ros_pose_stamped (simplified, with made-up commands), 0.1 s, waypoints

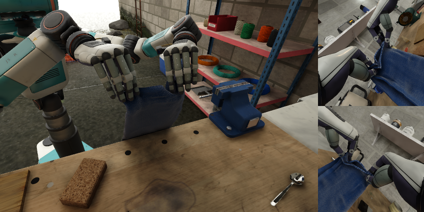R 704 -95 386, 60 -7 -79, 79 -8 61, 0, tips 17 39 123, 21 54 121, 4 51 124, -12 48 120, -28 50 106. L 764 -8 374, 40 -53 -75, -10 78 -61, 0, tips 18 -40 123, 22 -54 121, 3 -48 124, -13 -47 119, -28 -50 106. Camera 914 -318 566, -44 69 -58, 84 55 2
right_pose: {position: {x: 0.7043, y: -0.0951, z: 0.3860}, orientation: {x: 0.703, y: 0.634, z: 0.212, w: 0.241}}
right_gripper: {position: 0.0000}
right_thumb: {thumb_x: 0.0168, thumb_y: 0.0390, thumb_z: 0.1227}
right_index: {index_x: 0.0208, index_y: 0.0543, index_z: 0.1209}
right_middle: {middle_x: 0.0037, middle_y: 0.0514, middle_z: 0.1237}
right_ring: {ring_x: -0.0122, ring_y: 0.0476, ring_z: 0.1197}
right_little: {little_x: -0.0280, little_y: 0.0500, little_z: 0.1062}
left_pose: {position: {x: 0.7641, y: -0.0077, z: 0.3741}, orientation: {x: -0.114, y: 0.927, z: -0.309, w: 0.177}}
left_gripper: {position: 0.0000}
left_thumb: {thumb_x: 0.0177, thumb_y: -0.0400, thumb_z: 0.1227}
left_index: {index_x: 0.0216, index_y: -0.0538, index_z: 0.1208}
left_middle: {middle_x: 0.0030, middle_y: -0.0477, middle_z: 0.1235}
left_ring: {ring_x: -0.0128, ring_y: -0.0471, ring_z: 0.1190}
left_little: {little_x: -0.0278, little_y: -0.0496, little_z: 0.1060}

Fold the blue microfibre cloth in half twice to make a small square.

right_pose: {position: {x: 0.7041, y: -0.0965, z: 0.3864}, orientation: {x: 0.704, y: 0.633, z: 0.214, w: 0.241}}
right_thumb: {thumb_x: 0.0218, thumb_y: 0.0783, thumb_z: 0.0980}
right_index: {index_x: 0.0196, index_y: 0.0315, index_z: 0.1107}
right_middle: {middle_x: 0.0052, middle_y: 0.0386, middle_z: 0.1169}
right_ring: {ring_x: -0.0122, ring_y: 0.0475, ring_z: 0.1197}
right_little: {little_x: -0.0279, little_y: 0.0499, little_z: 0.1062}
left_pose: {position: {x: 0.7658, y: -0.0051, z: 0.3732}, orientation: {x: -0.117, y: 0.927, z: -0.307, w: 0.178}}
left_thumb: {thumb_x: 0.0213, thumb_y: -0.0788, thumb_z: 0.0977}
left_index: {index_x: 0.0184, index_y: -0.0296, index_z: 0.1090}
left_middle: {middle_x: 0.0056, middle_y: -0.0363, middle_z: 0.1165}
left_ring: {ring_x: -0.0128, ring_y: -0.0478, ring_z: 0.1194}
left_little: {little_x: -0.0276, little_y: -0.0494, little_z: 0.1066}
